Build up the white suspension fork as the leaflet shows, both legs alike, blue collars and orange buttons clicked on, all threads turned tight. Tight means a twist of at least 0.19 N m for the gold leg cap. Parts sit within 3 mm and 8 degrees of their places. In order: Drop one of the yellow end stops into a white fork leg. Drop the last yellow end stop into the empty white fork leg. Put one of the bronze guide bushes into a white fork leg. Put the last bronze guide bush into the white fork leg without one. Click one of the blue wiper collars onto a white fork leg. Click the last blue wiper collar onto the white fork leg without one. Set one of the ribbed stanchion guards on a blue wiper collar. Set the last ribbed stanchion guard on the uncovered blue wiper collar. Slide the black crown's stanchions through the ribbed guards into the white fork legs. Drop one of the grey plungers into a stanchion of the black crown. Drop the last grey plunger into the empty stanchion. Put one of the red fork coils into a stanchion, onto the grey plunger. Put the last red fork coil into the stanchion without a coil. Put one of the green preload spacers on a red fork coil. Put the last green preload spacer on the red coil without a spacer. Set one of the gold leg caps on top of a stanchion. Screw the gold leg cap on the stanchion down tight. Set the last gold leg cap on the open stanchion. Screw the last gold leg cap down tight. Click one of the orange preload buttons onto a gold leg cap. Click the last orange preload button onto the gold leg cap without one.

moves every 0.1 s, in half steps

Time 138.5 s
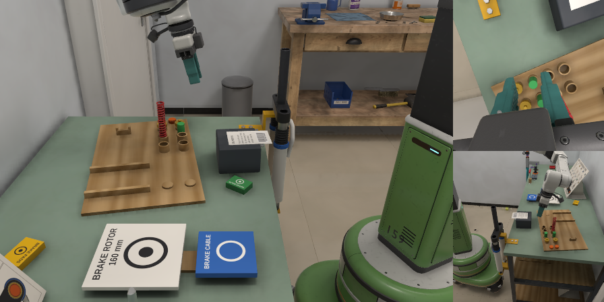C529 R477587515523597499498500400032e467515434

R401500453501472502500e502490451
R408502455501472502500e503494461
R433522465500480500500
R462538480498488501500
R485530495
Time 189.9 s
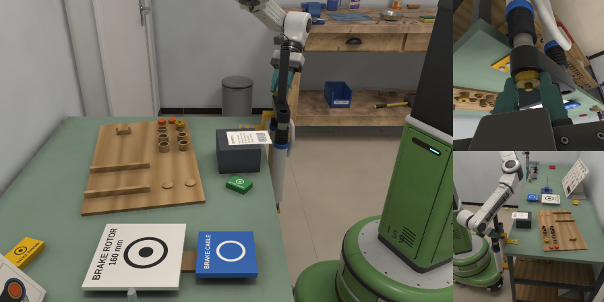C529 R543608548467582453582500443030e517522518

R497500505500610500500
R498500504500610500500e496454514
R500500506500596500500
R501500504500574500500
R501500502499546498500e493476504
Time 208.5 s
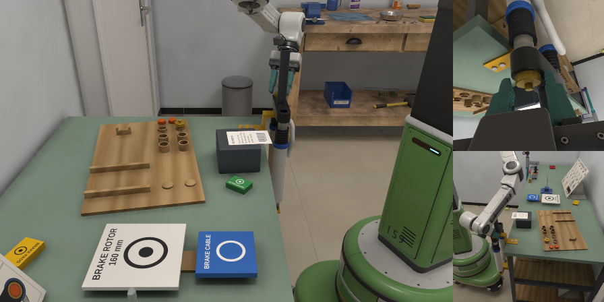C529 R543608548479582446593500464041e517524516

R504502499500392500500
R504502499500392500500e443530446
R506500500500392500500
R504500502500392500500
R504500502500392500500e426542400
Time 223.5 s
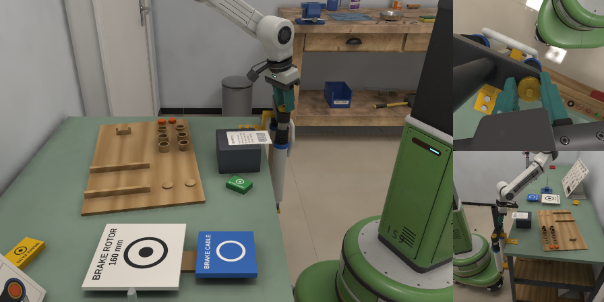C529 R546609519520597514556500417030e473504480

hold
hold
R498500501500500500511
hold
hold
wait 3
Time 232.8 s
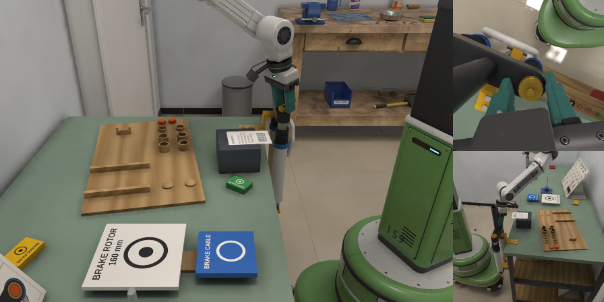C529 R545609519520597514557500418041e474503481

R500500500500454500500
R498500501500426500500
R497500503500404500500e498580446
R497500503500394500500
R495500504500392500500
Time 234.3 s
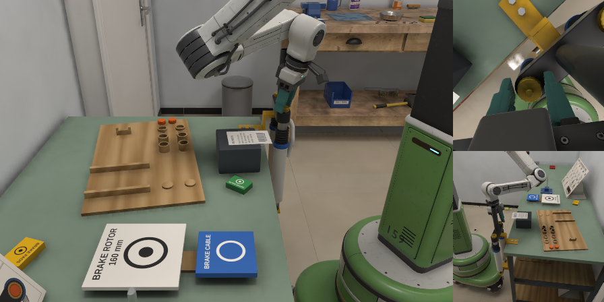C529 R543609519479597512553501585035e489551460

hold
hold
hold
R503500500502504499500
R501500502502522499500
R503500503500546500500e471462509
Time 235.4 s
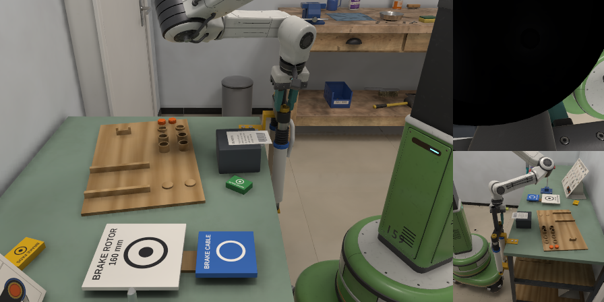C529 R544609520495597524598500520030e476530466

R504500499499606498500e476404542
R506500498499608498500e486400554
R505500496500604500500e498404562
R503500497500586500500
R502500499500562500500
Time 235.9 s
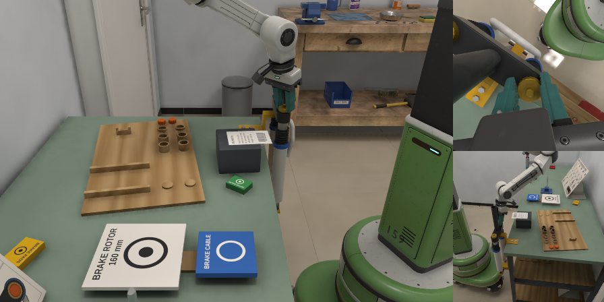C529 R545609519517597518572500431030e473506479

R500500500500534500500
hold
R498500501
Re501494504
hold
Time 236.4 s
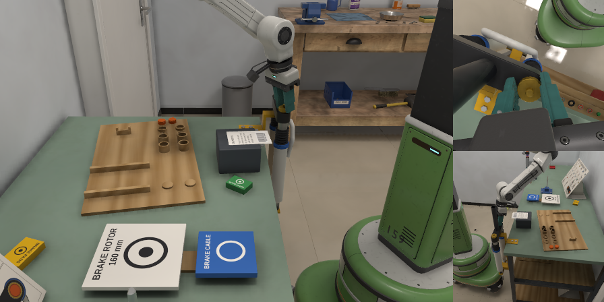C529 R546609519520597514555500417030e474502482

hold
R498500501500500500511
hold
hold
R500500500500498500500
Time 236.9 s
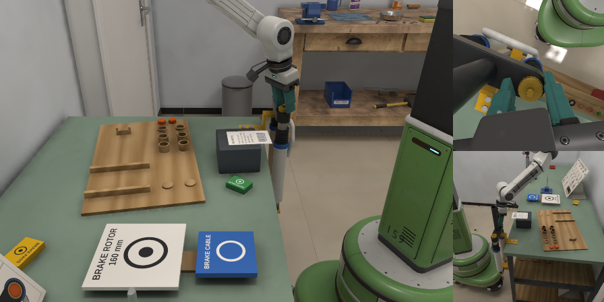C529 R545609519520597513555500417041e474502483

R500500500500494500500
R501500502500478500500
R500500503500456500500
R498500501500426500500e491562453
R496500501500404500500
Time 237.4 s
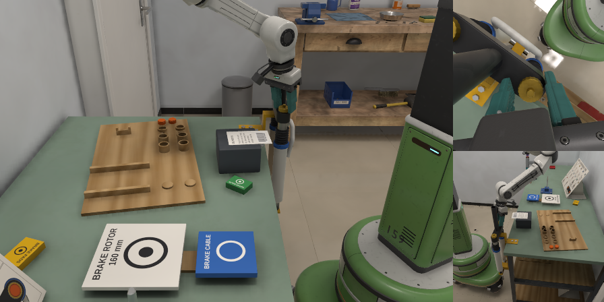C529 R545609520515597519579500439041e473510476

R496498501500394500500e507594444
R494498502500392500500
R494500502501392502500e531596463
R494500500500392503500
R497500497498392501500e548590479
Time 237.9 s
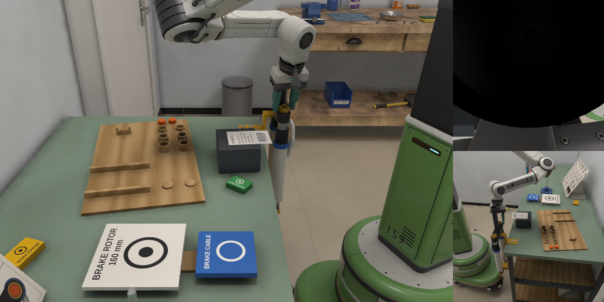C529 R544609520495597524597500523041e479535464

R496500495500396500500
R496500495501414502500e546564489
R499500496500438503479
R502500499498468501500
R500502500500490500500
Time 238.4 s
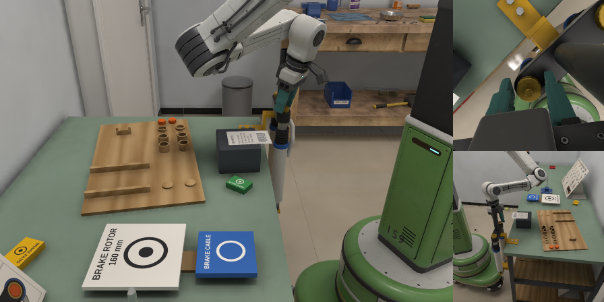C529 R543609519480597512554500584037e489550461

R500500500
hold
hold
R501500502500504500500
R501500502500522500500
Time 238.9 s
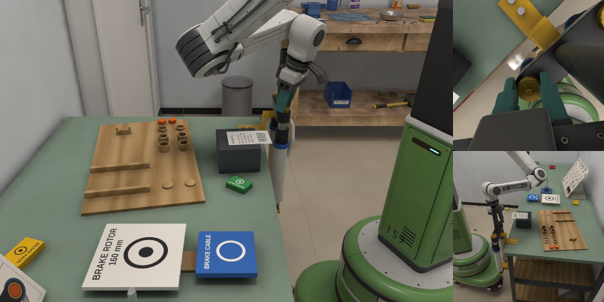C529 R543609519479597512554501584030e489550461

R503500503502546499500e471464506
R503500503502574499500
R504500505500596500500e449424518
R505500503500606500500
R505500503500608500500e455406528
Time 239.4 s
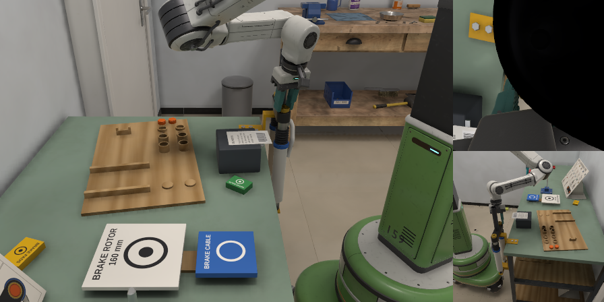C529 R544609520493597523595500530030e478535464

R506500500500608500500
R504500499500608500500e474400544
R506502498500608500500
R505500496500606500500e498404562
R503500497500586500500
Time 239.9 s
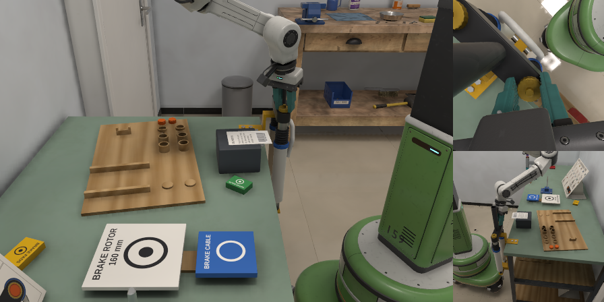C529 R545609520513597520583500444030e473509477

R502500499500562500500
R500500500500534500500e508472525
hold
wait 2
R498500501500500500511
hold
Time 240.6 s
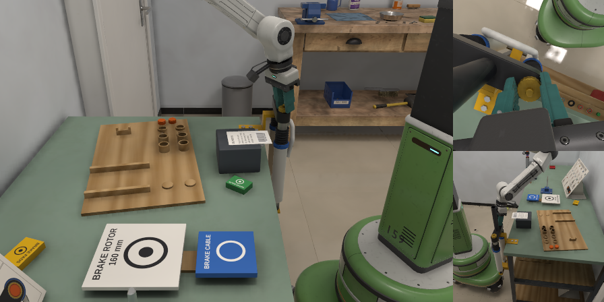C529 R545609519520597514556500417030e474502483

hold
hold
hold
hold
R502500499500488500500
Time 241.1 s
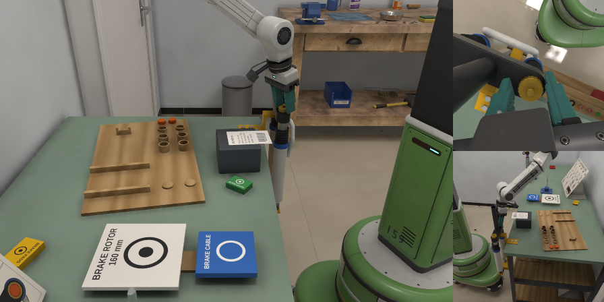C529 R545609519520597514557500418041e474502483

R500500500500468500500
R498500501500440500500e491548463
R497500503500414500500
R497500503500398500500e501590443
R496500501500392500500
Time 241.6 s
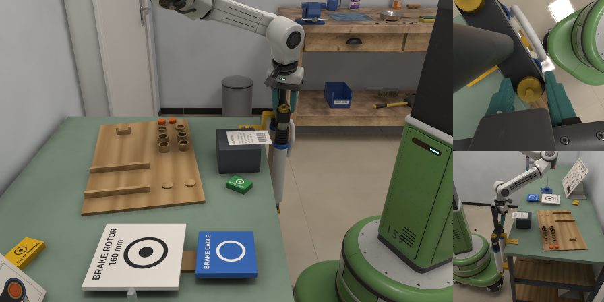C529 R545609520507597523596500473041e473517472

R494500502500392500500e524596458
R494498500501392502500
R494500500500392503500e543590476
R497500497500392500500
R497500497500404500500e549574486
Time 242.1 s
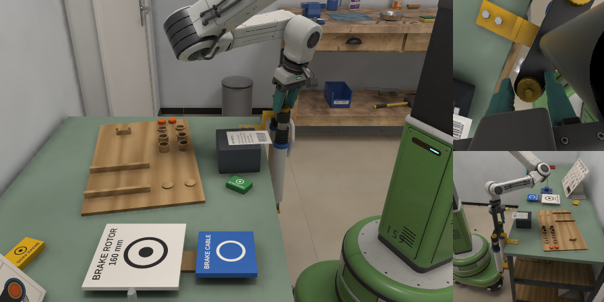C529 R543609520485597518575499566041e483542462

R499500496498426501500
R499500498500454503479
R499500498501480502500
hold
R502500499500500500500
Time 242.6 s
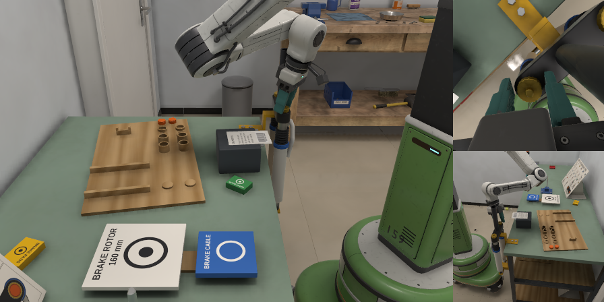C529 R543609519479597513553500585037e489550461

hold
hold
hold
hold
R501500502500512500500
R501500502500534500500
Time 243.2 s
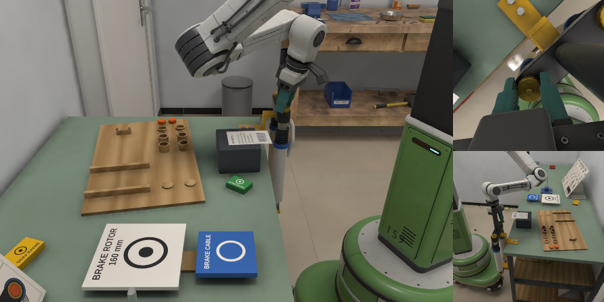C529 R543609519480597514556500583030e488550461

R503500503500560500500e465452512
R504500505500586500500
R504500505500602500500e450416522
R505500503500608500500
R506500500498608501500e462408533
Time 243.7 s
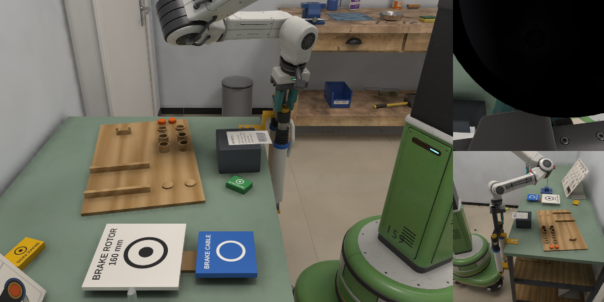C529 R544609520495597524598500520030e477532465

R506500500500608500500e471400543
R504500499500608500500
R505500496498608501500
R503500497498596501500e507416563
R502500499500574500500
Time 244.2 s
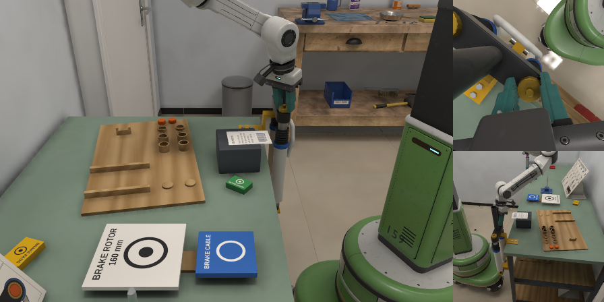C529 R545609519515597519577500436030e473507479

R500500500500546500500e511456538
R500500500500520500500
R500500500500506500500
hold
hold
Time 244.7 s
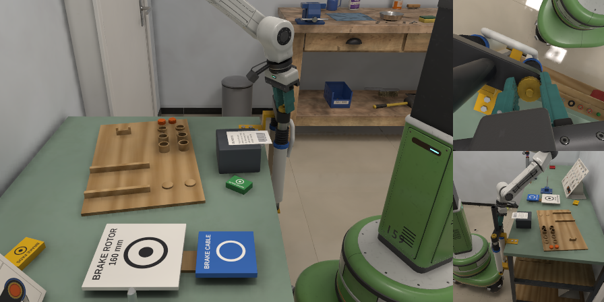C529 R546609519520597513556500417030e475501483

R498500501500500500511
hold
hold
hold
hold
hold
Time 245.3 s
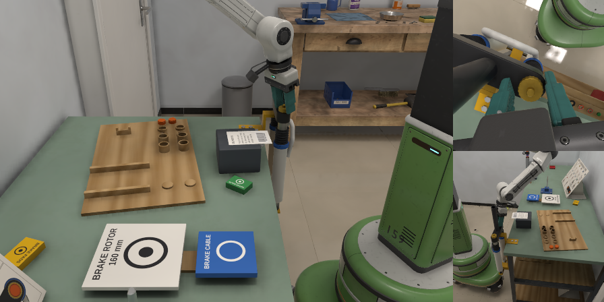C529 R545609519520597514556500417041e475501483

R500500500500488500500
R500500500500466500500
R500500500500440500500
R500498503500414500500e494576447
R495498504500398500500
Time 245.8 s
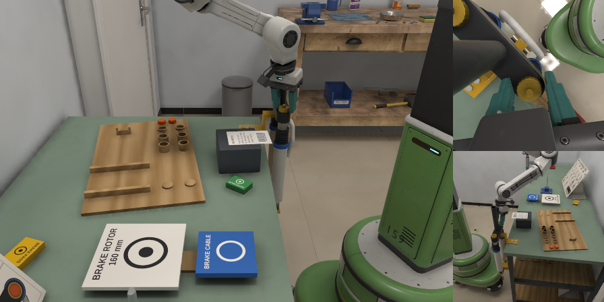C529 R545609520511597521589500455041e473512475

R494500502501392502500e512594450
R494500502501392502500
R496500501500392500500e535594470
R496500498500392500500
R497500497498392501500e550588481
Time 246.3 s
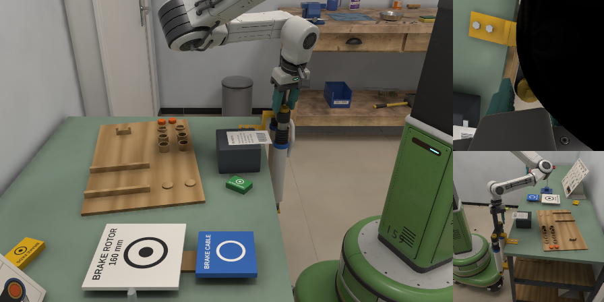C529 R543609520488597521586499550041e480537464

R497500497498404501500
R497500497500426503500
R497500497501454502479
R500500497500480500500e508512501
hold
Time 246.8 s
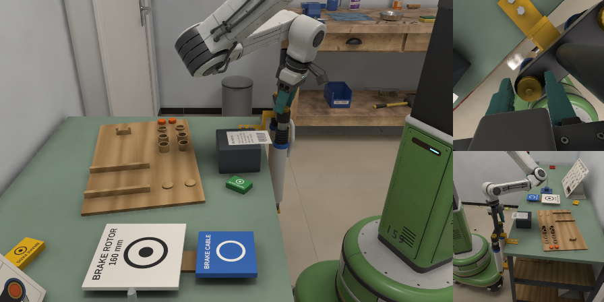C529 R543609519480597512553500585039e489550461

hold
R501498502
hold
R501498502500512500500
R501498502500532500500
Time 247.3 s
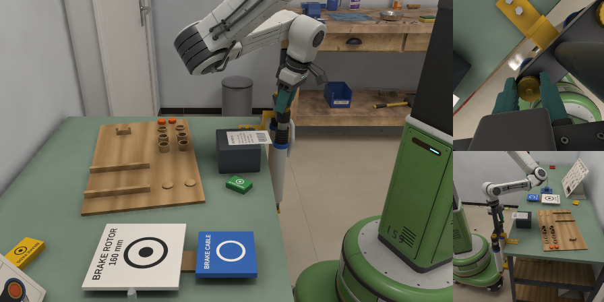C529 R543609519480597513558501581030e488549462

R503498503500560500500e465454509
R504498505500586500500
R504500505500602500500e449414520
R505500503500608500500
R506500500500608500500e461406531
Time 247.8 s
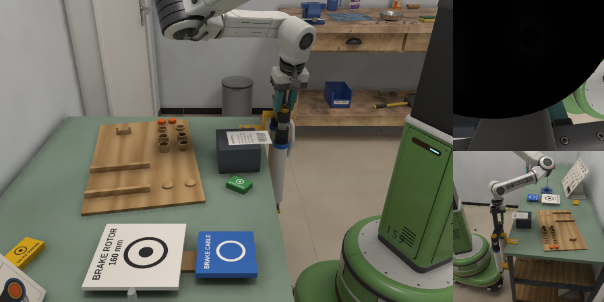C529 R544609520497597524599500510030e477531466

R506500500500608500500
R504500499500608500500e482402550
R506500498500608500500
R504500499500596500500e505410564
R503498497500576500500
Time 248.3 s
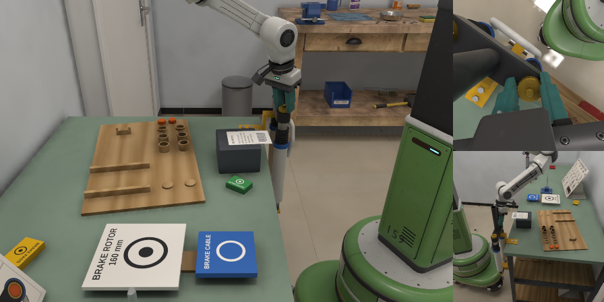C529 R545609519518597516568500426030e473507479

R502498499500548500500
R500498500500520500500
hold
hold
R500498500500500500511
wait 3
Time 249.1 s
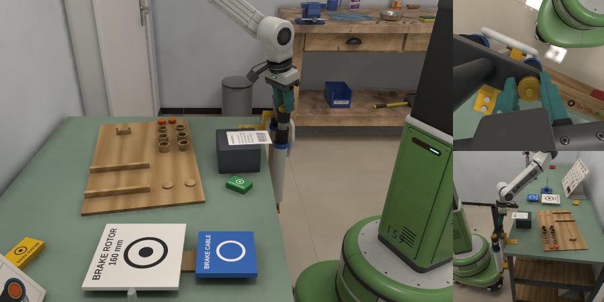C529 R545609519520597513556500417032e475501483

hold
R500500500
R500500500500496500500
R498500501500478500500
R498500501500454500500e491534471
